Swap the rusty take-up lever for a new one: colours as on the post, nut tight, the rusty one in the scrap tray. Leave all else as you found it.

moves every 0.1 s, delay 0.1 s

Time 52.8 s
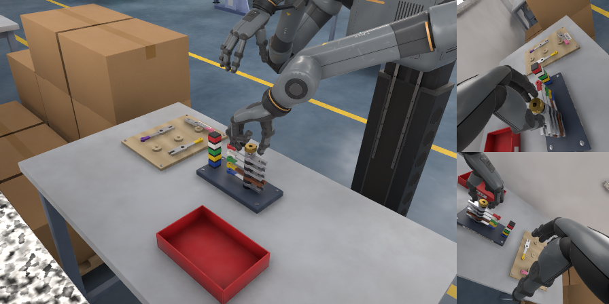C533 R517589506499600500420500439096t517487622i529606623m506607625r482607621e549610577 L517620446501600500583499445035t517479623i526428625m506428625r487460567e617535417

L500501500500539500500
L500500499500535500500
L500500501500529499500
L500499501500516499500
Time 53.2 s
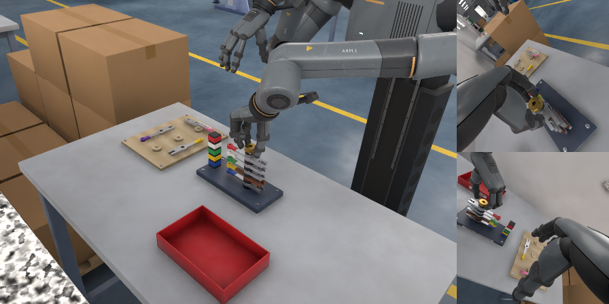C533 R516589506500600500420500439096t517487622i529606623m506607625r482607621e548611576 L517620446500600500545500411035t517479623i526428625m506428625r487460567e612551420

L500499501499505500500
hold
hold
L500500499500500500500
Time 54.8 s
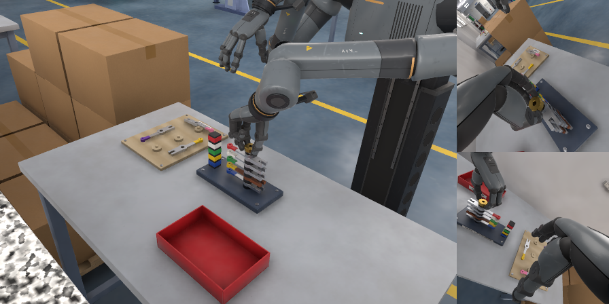C533 R516589506500600500420500439096t517487622i529606623m506607625r482607621e549610577 L517620446500600499562499422021t516471623i526431625m506436624r487460565e617548417

L500499501501464501500t502485496i499508498m500507497r500500497
L500498501500469500500r500500497
L500498502501472500500r500500497e500474503
L500498502501473501500r500500497
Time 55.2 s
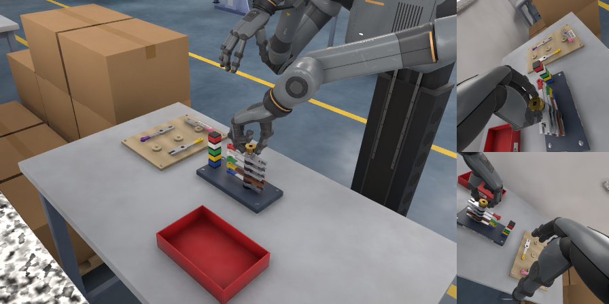C533 R517589506500600500420500439096t517487622i529606623m506607625r482607621e548611576 L517620446501600499590499457020t516471623i526431624m506437624r487460562e619537416

L501499502501469500500t503487496i499506498m500505498
L500499502500463500500t503485496i499507498m500506498r500499498
L499499502500460501500r500499498
L499499503500454501500e487515505
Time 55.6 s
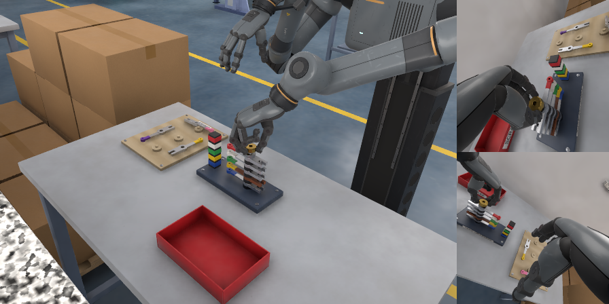C533 R516589506500600500420500439096t517487622i529606623m506607625r482607621e549610576 L518620446501600500600499503020t516471623i526431624m506437624r487460559e621537415

L498499502500447501500r500499499
L497499502500443500500e466511520
L497499502500442500500
L497499501500443500500t504484496r500499499e460512530
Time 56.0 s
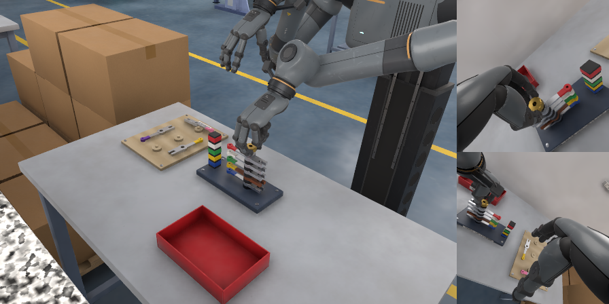C533 R517589506499600500420500439096t517487622i529606623m506607625r482607621e549610577 L518619446500600501564499577020t515472623i525432624m506437624r487458557e608544422

L497499501500443500500
L496498501499443500500
L496498500500443500500t506483495e467516540
L497498499500442499500e470508544
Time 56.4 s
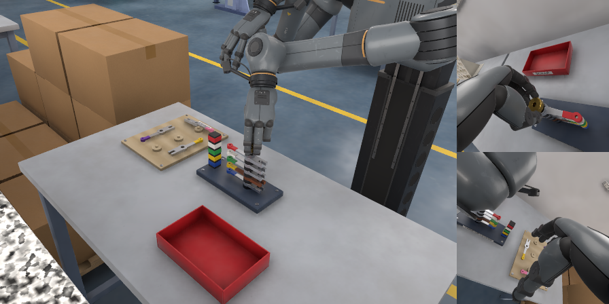C533 R517589506499600500420499439096t517487622i529606623m506607625r482607621e549610577 L518619447499600500496500600021t514472623i525433624m506437624r486458556e597549433

L497498499500444499500e470494549
L497497499500453500500e475491545
L497495498500465500500
R500501498 L499496497501480500500
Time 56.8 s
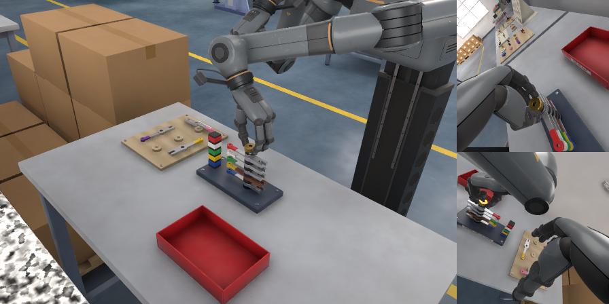C533 R516589506499600500420500440096t517487622i529606623m506607625r482607621e549610577 L517619448500600499423500564021t515470623i526431624m506436625r486457556e584550455

Lt506486496i499508498m500509496
hold
hold
L500499499
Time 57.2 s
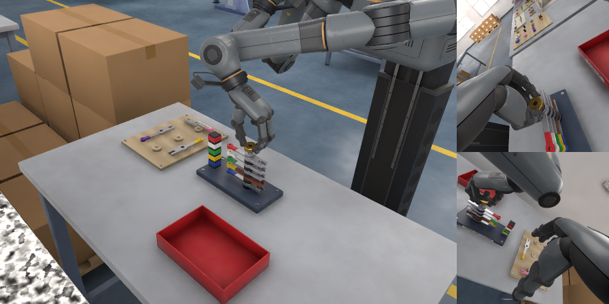C533 R517589506499600500420500439096t517487622i529606623m506607625r482607621e549610577 L517618447500600500416500555020t518471623i526431624m506437624r486457556e583551456

L501500501t502485495m500506498e500493500
Le500494500
R499500500
hold
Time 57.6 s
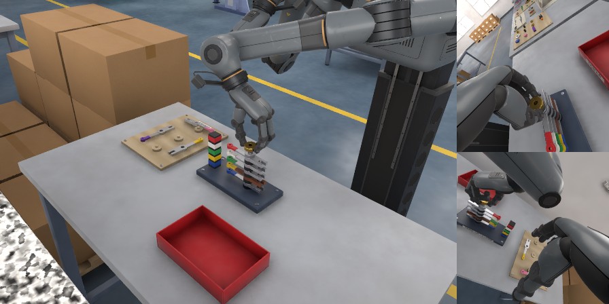C533 R517589506500600500420500439096t517487622i529606623m506607625r482607621e549611577 L517618448500600499416500555020t518470623i526431624m506437623r486457556e583549456

R500500500
Lt501489497i499507499m500504499
L501502500t500496499i500502499m500501499
L501503500501501499500t500501500i500499500m500499500
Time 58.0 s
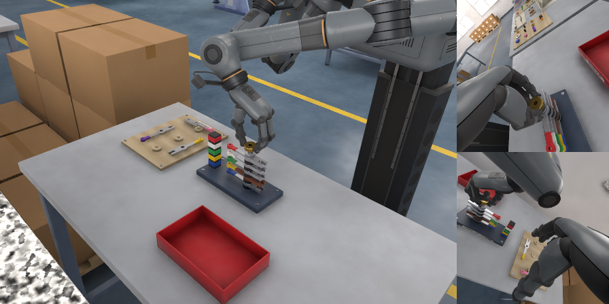C533 R516589506500600500420500439096t517487622i529606623m506607625r482607621e549610577 L517618448500600499416500555020t518471623i526430625m506437624r486457556e583549456

L501503500501502499500t500501500i500499500m500499500
L500503500t501501500i500498500m500498500
L500502500500502500500t501502500i500498500m500498500
L500502500500504500500t500505500i500496500m500494500r500501502
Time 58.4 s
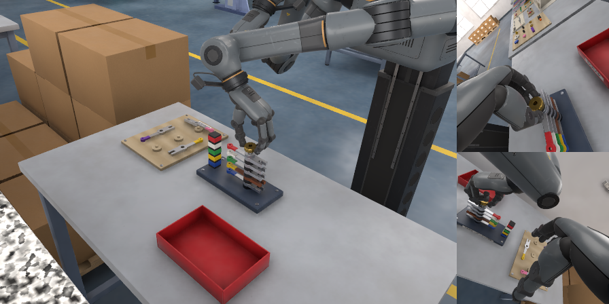C533 R516589506500600500420500439096t517487622i529606623m506607625r482607621e549610577 L517619448500600500417500556024t518473623i526429625m506435624r486457556e583549456

L500500498500513500500t499506500m500492500r500501505
L499499498500524500500i500499500m500493501r500502507
L499499499500539500500i500502500m500497501r500502506
L500500500500550499500i500502500r500501505e520476465
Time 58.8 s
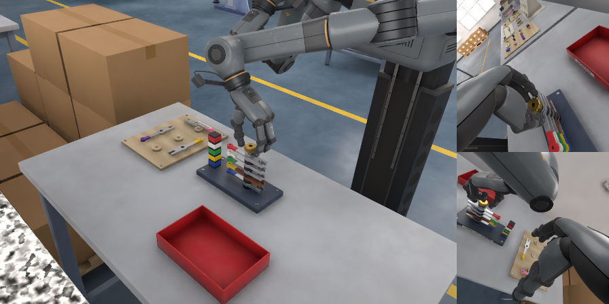C533 R516589506500600500420500439096t517487622i529606623m506607625r482607621e549611577 L517619447500600499430500571035t518478623i526425625m506427624r487459561e585547451

L502499500500555499500m500501500
L502500500500556500500r500500502e527477464
L502500501500556500500t499500500
L502500501500557500500e533482468
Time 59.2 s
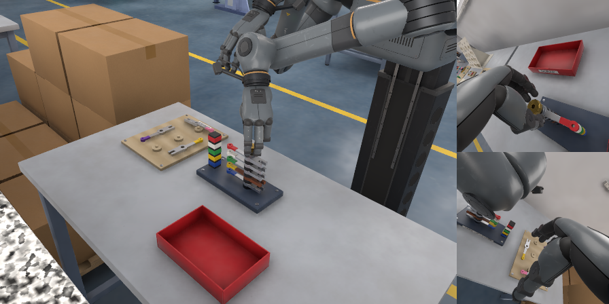C533 R516589506500600500420500439096t517487622i529606623m506607625r482607621e549610577 L517619446500600499502501600035t518479623i526427625m506427625r487460566e595537436

L501500500500557500500
L501500500500555500500e534491474
L501500500501544500500
L500499499501532500500
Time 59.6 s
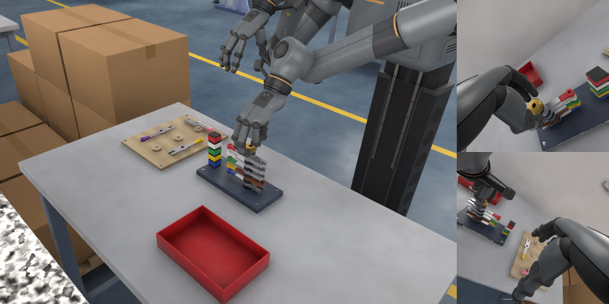C533 R516589506500600500420500439096t517487622i529606623m506607625r482607621e549611577 L517619447500600499576500565035t517479623i526427625m506427625r487460566e609531423

L499500499501517500500
hold
hold
L500500500
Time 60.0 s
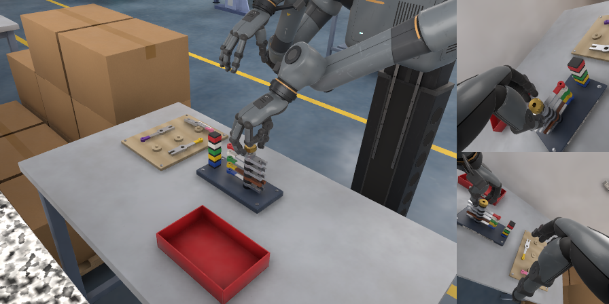C533 R516589506500600500420500439096t517487622i529606623m506607625r482607621e549611576 L517619446500600500592500539035t517479623i526427625m506427625r487460566e614531420

Lt500498500i500503500m500503500
Lt500496500i500505500m500505500
L500501501m500505500
Lt500497500i500505500m500505500
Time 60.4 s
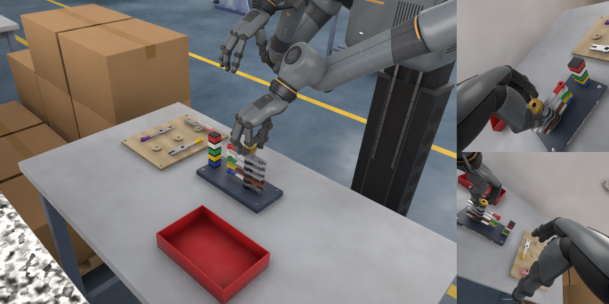C533 R516589506500600500420500439096t517487622i529606623m506607625r482607621e548611577 L517619446500600500592500540029t517476623i526431625m506431625r487460566e614531420

L500500501t500497500i500505500m500505500
Li500505500m500505500
Lt500501500i500501500m500501500
Lt501494499i500503499m500503499
Lt501487497i500506498m500505497r500500497
Lt502483496i499508498m500507497
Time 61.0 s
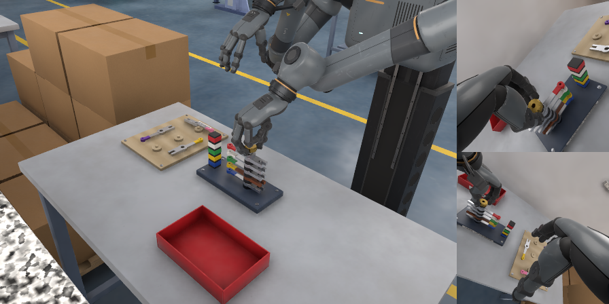C533 R516589506500600500420500439096t517487622i529606623m506607625r482607621e548611577 L517619447500600500592500540023t517474623i525434625m506435625r487460566e614531420

Li499508498m500507497r500500497
Li499510497m500508497r500500497
Lr500500497
Lr500500497
